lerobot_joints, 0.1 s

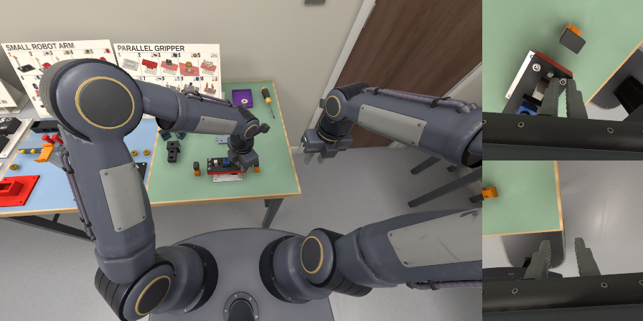R joints 14 1 18 120 -23 62 15, 337 -249 172, 0 0 -100, 0 -100 0, 32. L joints -33 43 6 103 -26 50 -5, 384 -34 77, 0 -1 -100, -88 -47 0, 9. Torso joints 431. Base. Head -4 58. Camera 41 -6 670, 53 -4 -85, -7 -100 0
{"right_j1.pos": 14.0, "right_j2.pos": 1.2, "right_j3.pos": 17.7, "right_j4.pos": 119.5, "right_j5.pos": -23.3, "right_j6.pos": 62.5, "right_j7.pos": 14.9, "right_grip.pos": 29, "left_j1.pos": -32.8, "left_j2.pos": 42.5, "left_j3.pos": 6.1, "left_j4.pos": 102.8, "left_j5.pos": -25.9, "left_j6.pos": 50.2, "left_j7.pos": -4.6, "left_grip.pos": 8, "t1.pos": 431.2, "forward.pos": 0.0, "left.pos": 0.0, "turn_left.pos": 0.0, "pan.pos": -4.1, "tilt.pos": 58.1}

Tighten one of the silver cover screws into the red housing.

{"right_j1.pos": 14.0, "right_j2.pos": 1.2, "right_j3.pos": 17.7, "right_j4.pos": 119.5, "right_j5.pos": -23.3, "right_j6.pos": 62.5, "right_j7.pos": 15.0, "right_grip.pos": 29, "left_j1.pos": -32.8, "left_j2.pos": 42.5, "left_j3.pos": 6.1, "left_j4.pos": 102.8, "left_j5.pos": -25.9, "left_j6.pos": 50.3, "left_j7.pos": -4.8, "left_grip.pos": 22, "t1.pos": 431.3, "forward.pos": 0.0, "left.pos": 0.0, "turn_left.pos": 0.0, "pan.pos": -4.1, "tilt.pos": 58.1}
